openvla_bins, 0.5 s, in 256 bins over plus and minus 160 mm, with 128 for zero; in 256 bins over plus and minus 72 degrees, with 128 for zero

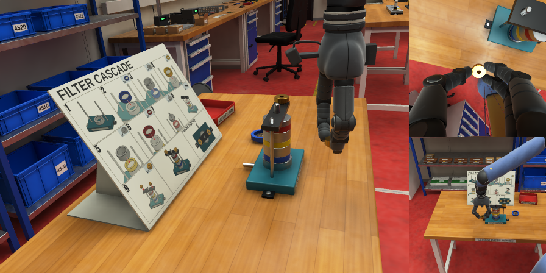R 226 -2 605, 8 91 41, 18 -42 89, 22, tips 0 -23 176, 15 22 178, -15 21 177. Base. Camera 1254, -9 -91 -41

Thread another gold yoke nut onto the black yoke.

94 92 142 121 48 92 11 128 128 128 128 128 128 128 128 128 128 128 128
